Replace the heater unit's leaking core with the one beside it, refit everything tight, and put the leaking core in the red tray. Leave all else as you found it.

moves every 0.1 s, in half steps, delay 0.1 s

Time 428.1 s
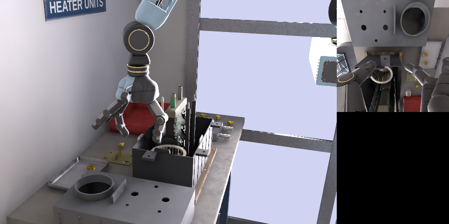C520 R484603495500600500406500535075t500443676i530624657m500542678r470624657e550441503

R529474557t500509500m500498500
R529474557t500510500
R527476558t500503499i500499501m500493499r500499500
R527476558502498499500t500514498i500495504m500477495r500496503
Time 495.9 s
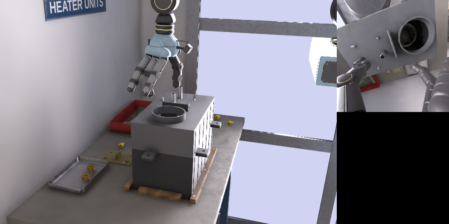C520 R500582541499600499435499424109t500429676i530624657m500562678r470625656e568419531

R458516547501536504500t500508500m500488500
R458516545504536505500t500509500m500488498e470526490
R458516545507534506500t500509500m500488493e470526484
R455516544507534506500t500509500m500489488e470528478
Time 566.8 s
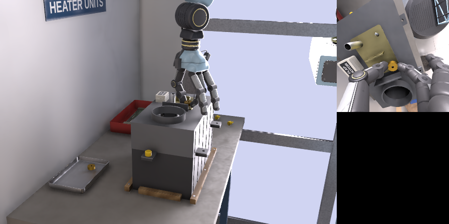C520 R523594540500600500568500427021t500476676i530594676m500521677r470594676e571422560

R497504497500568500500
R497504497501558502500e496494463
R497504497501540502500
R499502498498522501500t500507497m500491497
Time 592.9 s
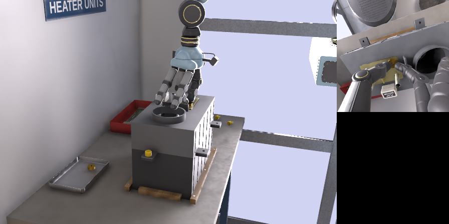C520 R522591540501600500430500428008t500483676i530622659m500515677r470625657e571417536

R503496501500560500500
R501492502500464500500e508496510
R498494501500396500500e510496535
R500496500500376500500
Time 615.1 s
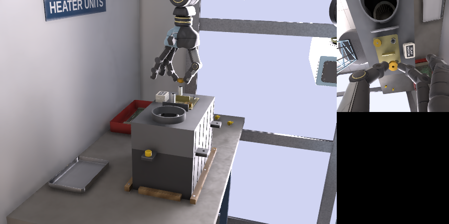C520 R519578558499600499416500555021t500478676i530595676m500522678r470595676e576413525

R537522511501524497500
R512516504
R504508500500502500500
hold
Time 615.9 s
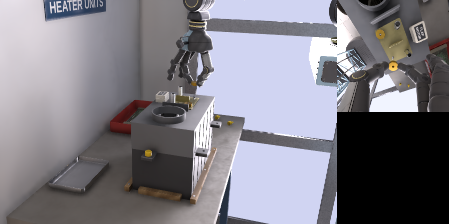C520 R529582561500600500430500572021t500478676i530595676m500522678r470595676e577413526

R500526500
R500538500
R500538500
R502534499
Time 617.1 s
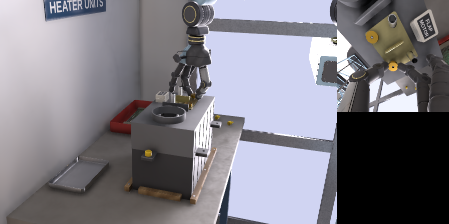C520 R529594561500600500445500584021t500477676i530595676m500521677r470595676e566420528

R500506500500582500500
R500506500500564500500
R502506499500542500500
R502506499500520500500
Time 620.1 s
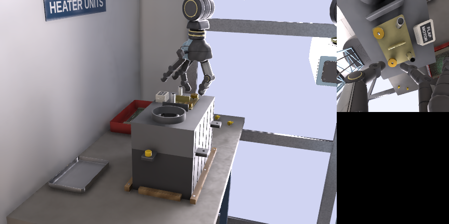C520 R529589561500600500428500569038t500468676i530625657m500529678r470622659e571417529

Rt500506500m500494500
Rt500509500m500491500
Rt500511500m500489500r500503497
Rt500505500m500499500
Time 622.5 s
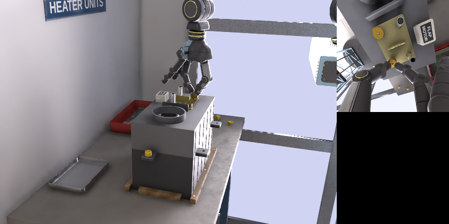C520 R529590562500600500428500569007t500483676i530621660m500514678r470624657e570417529

R500502500
hold
hold
R503506501500548500500
R503510501500594500500
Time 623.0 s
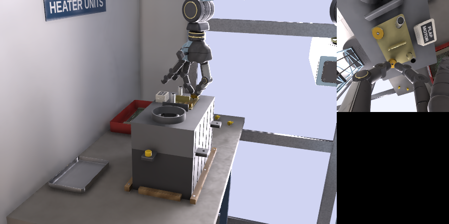C520 R529590561500600500429500570007t500483676i530623659m500514678r470624657e570418529

R502508499500618500500
R502508499500618500500
R502508499500616500500e479526437
R501508497500614500500m500501501e479528437
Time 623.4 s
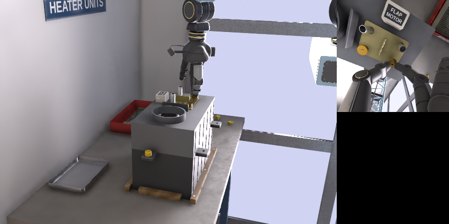C520 R529591562500600500501500600008t500483676i530623659m500514677r470624657e567420520

R499508498500610500500e480528439
R499508498500606500500e482528443
R500506500500604500500e482530443
R500504500500602500500
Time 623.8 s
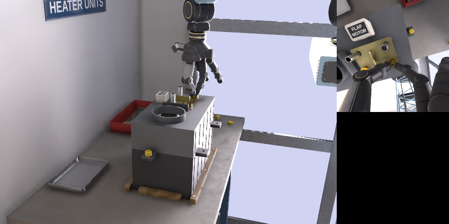C520 R530591561500600499570500572008t500483676i530623659m500514677r470624657e564425508

R499500498503600501500
R500496500503570501500m500502501
R500494500500498500500m500501501
R501492502499432498500
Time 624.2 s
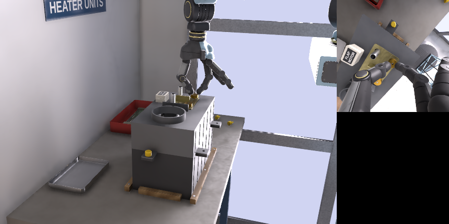C520 R530590561500600500597500524009t500483676i530623659m500515678r470624657e562430498

R500494504500400500500m500499500
R500498500500394500500e514472551
R499500498500394500500m500499499
R498500501499392498500
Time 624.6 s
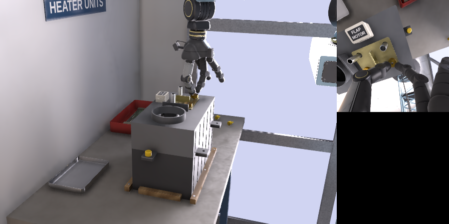C520 R530590562500600500561500580009t500483676i530623659m500515679r470624657e565424507

R499500503499390498500
R501498502500388500500
R500500500500386500500
R500502500500386500500
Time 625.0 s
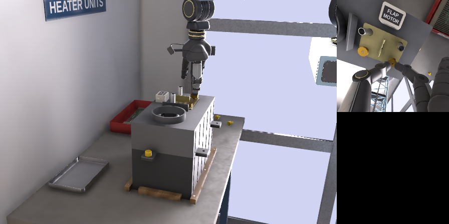C520 R529589562500600500487500599008t500483676i530623659m500514678r470624657e568420518

R498508501499388498500
R498510501500452500500e497502525
R500512500498540501500e486512480
R502510499498602501500e481518452
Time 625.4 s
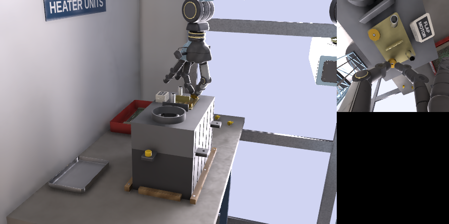C520 R529591562500600500439500579008t500483676i530623659m500514678r470624657e569418528

R502508499500620500500e480522443
R500508500500620500500e480522439
R499508498500616500500m500500501e480526439
R499508498500614500500
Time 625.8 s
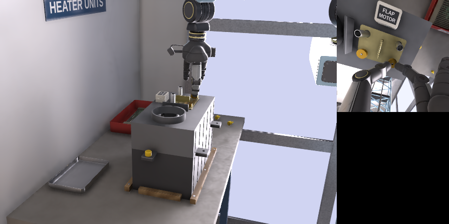C520 R529591562500600499514501599008t500483676i530623659m500515678r470624657e566421517

R500508500502610499500
R499508498503606501500
R499504498503604501500m500500501
R498500501500602500500
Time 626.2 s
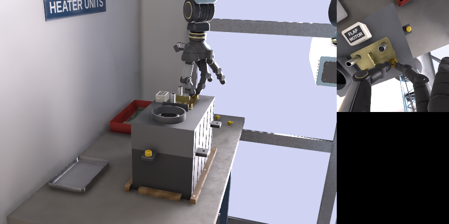C520 R530591561500600500577500563008t500483676i530623659m500515678r470624657e564426506

R498498501500588500500
R498494501500524500500e499506481
R500492500500452500500
R501494502500408500500
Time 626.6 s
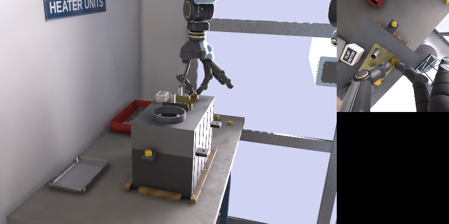C520 R529590561500600500595500531009t500483676i530623659m500515679r470624657e562430498

R500496504500398500500
R499498503500396500500m500500499e514474551
R500498500500394500500
R500500500500392500500
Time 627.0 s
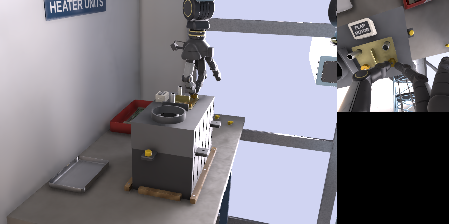C520 R529589562500600500551500586008t500483676i530623659m500514678r470624657e565424508

R498500501500390500500
R498500501499388498500
R500502500499386498500
R500506500500386500500
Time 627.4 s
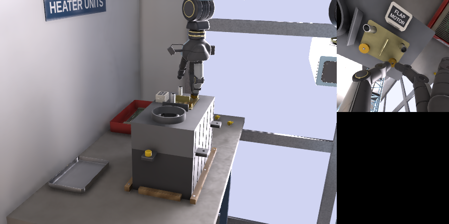C520 R529589562500600500475500597008t500483676i530623659m500514678r470624657e568420519

R500510500500420500500
R500510500500504500500
R502510499498582501500e480516461
R502510499498616501500e477522442
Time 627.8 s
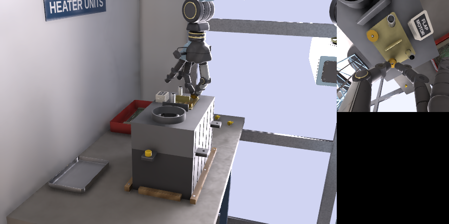C520 R529591562500600500447500585008t500483676i530623659m500515678r470624657e569418527

R500508500500620500500e478524440
R500508500500618500500e480524439
R500508500503616501500t500503499i500501499m500495499r500498502e480526439
R500508500503612501500t500506498i500497503m500491497r500495505e480528439
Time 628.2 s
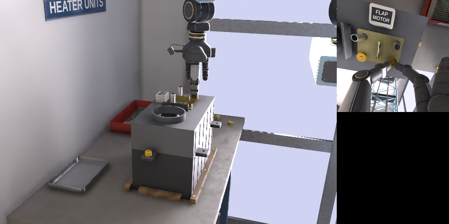C520 R530591562500600499526501597008t500483675i530623659m500515677r470624657e566422516

R498508501502608499500t500507497i500493506m500489496r500493506e481530441
R498506501500604500500i500491507r500492506e483532442
R499502498500602500500i500491507r500492506
R499498498501600502500i500493505r500492506
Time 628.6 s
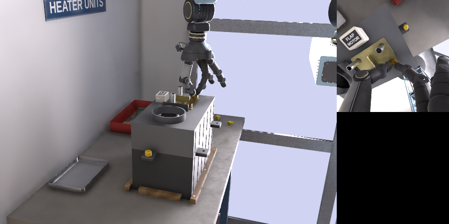C520 R530591562500600500584500555005t500485674i530615665m500514677r470616664e563427504

R497494499500552500500i500494504r500492505
R498492501500478500500r500492505
R499490503500420500500i500496502r500492505
R499492503500400500500t500504499i500496502m500491496r500492505e515470544
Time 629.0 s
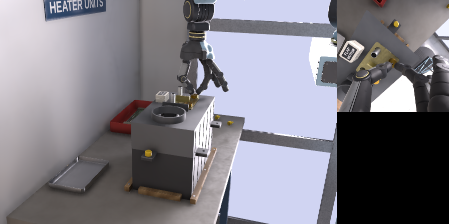C520 R530590561500600500591500540004t500487674i530608670m500514678r470607670e562429499

R498496501500398500500t500495502i500514490m500505502r500516489
R499500498500398500500r500517489
R499500503500396500500i500513490m500505502r500515489
R501500504500394500500i500508493r500508493
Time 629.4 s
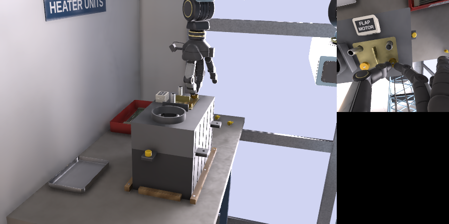C520 R529590561500600500542500591005t500485675i530619662m500513678r470618663e565423509

R498500501500390500500t500499501r500506495
R499500498500386500500
R500502500500386500500e510488552
R501508502499392498500
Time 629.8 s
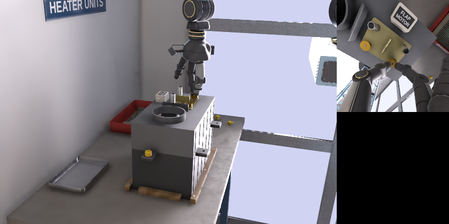C520 R529590561500600500465500594008t500483676i530624657m500514678r470625657e568419521

R498510501499460498500
R500512500500548500500
R503512497500606500500
R503510497500620500500m500503502
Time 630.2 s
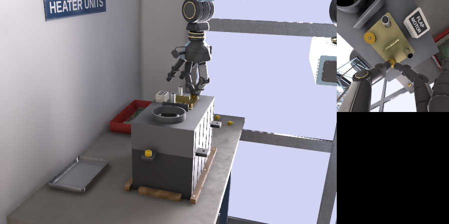C520 R529591562500600500456500590006t500483676i530624657m500513676r470625657e568419525

R502510499498618501500
R501510497498616501500m500503503
R501510497500614500500
R501510497500610500500m500504504e479534435
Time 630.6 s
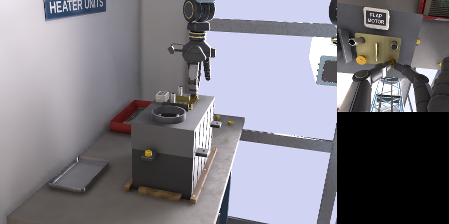C520 R529591562500600500535500594006t500483676i530624657m500513676r470625657e565422515

R500510496500606500500m500505504
R499508496500604500500
R499504496500602500500m500506504
R499502498499592503500m500507504
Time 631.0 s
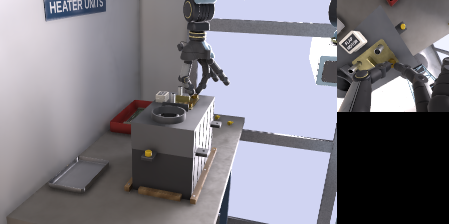C520 R530591562501600500588499547006t500483676i530624657m500512677r470625657e563428502

R499502498499560503500
hold
R500504500500506500500
Rm500507502
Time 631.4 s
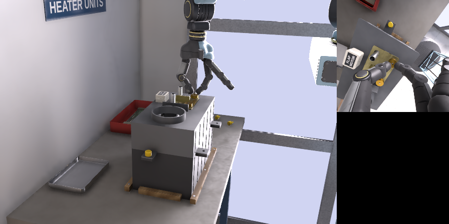C520 R529590561500600500599500515007t500483676i530624657m500513679r470625657e562430496

hold
R500502500500478500500
R500498500500438500500
R498496501500410500500e512474542
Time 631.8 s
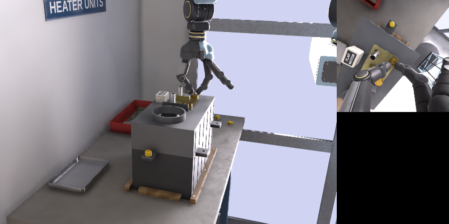C520 R529590561500600500597500526008t500483676i530624657m500514678r470625657e562430497

R499496503500400500500m500503501
R498498501500400500500m500497498
R500500500499398498500m500495498
R501500502499396498500e512480551
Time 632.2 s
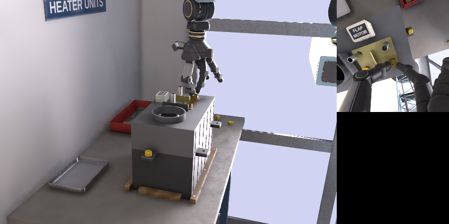C520 R529590561500600500558500582011t500483676i530624657m500518679r470625657e565425506

R499500503500394500500
R500498500500392500500
R501500502500392500500
R501504502499390498500
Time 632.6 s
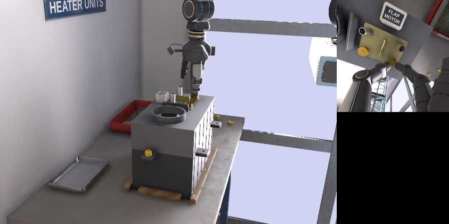C520 R529590562500600501486499599008t500483676i530624657m500515678r470625657e567420517

R500508500499390498500
R498510501500452500500e497500525
R500510500498540501500e486512482
R502510499498602501500
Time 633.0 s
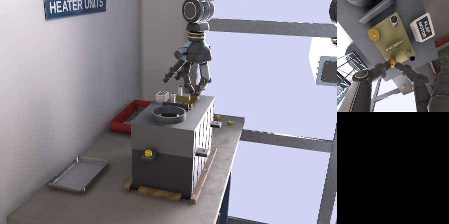C520 R529591562500600500439500579008t500483676i530624657m500515678r470625657e569418527

R499510498500620500500
R499508498500618500500
R499508498500614500500
R499508498501610502500
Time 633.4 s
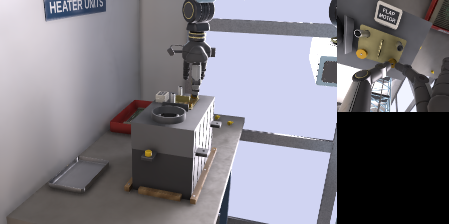C520 R529591562500600500513500599008t500483676i530624657m500515678r470625657e566422517

R497508499501608502500
R497508499500606500500e479532437
R497506499500604500500
R497502499500602500500
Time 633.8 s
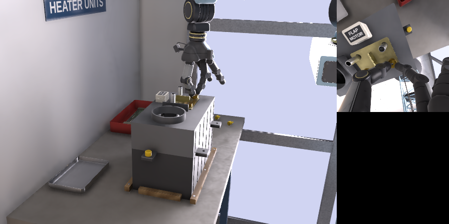C520 R530591561500600499576500565008t500484676i530624657m500515678r470625657e563426506

R497498499500594500500m500499500
R498496501500532500500m500498500
R498494501502456499500t500499500
R499492503500410500500e515472539
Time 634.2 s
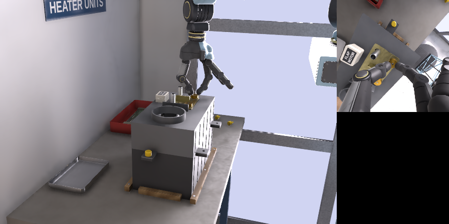C520 R529591561500600500595500530009t500483676i530624657m500515679r470625657e562430498

R499494503500400500500e514472546
R500498500500398500500m500500499
R500500500500396500500
R501500502500396500500m500501500
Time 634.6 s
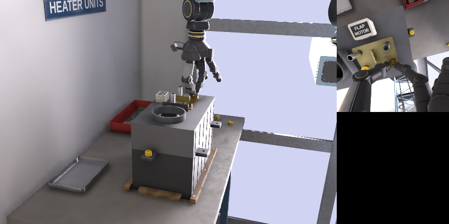C520 R529590561500600500553500585008t500483676i530624657m500514678r470625657e565425507

R501500502500394500500e512480553
R500500500500392500500
R500502500499390498500
R499504503499388498500
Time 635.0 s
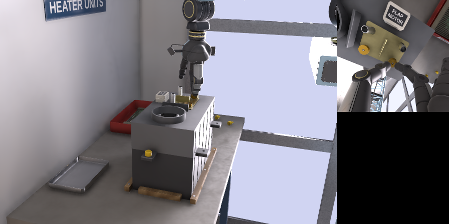C520 R529590561500600501480499598009t500483676i530624657m500515678r470625657e567420518

R501508502499402498500
R500510500500478500500
R502510499499564503500
R501508497499612503500t500501500
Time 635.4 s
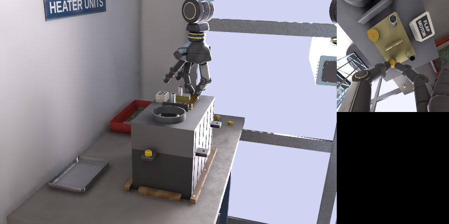C520 R529591562500600500443500582009t500483676i530624657m500515678r470625657e568419527

R499508498500620500500e479526437
R499508498500616500500e477528432
R499508498500612500500e479528435
R498508501500610500500m500499501e481528441
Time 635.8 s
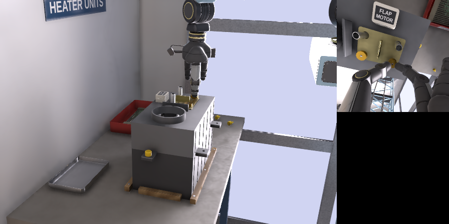C520 R529591561500600500519500598009t500484675i530624657m500515678r470625657e566422516

R498508501500608500500t500500501e482530443
R497506499501606502500e482530443
R497504499501604502500
R497502499500602500500
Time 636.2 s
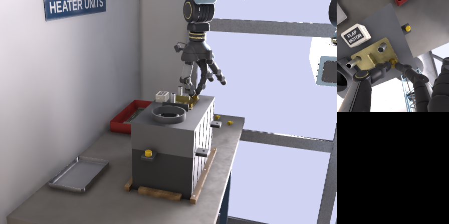C520 R529591561500600500580500560008t500484676i530624657m500515678r470625657e563427505

R497498499500578500500
R498496501500508500500
R498492501500440500500t500499500
R499492503500404500500m500499500e517472543
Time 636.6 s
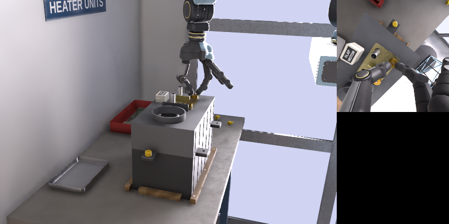C520 R529591561500600500594500535008t500484676i530624657m500515679r470625657e561430498

R501496502500398500500m500499499
R500500500500398500500
R501500502500398500500
R499500503500396500500m500501500
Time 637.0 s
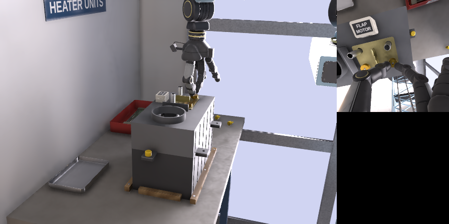C520 R529590561500600500548500588008t500483676i530624657m500514678r470625657e565424508

R500500500500394500500
R500500500500392500500
R501502502500390500500e512486551
R501504502499386498500
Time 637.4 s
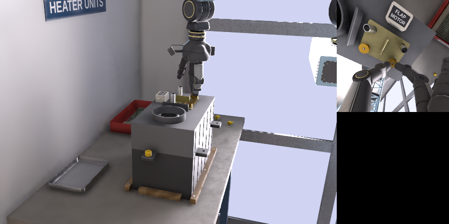C520 R529590562500600500475500597009t500483676i530624657m500515678r470625657e568420519

R500508500499420498500
R500510500500504500500
R502510499501582502500
R499510498501616502500
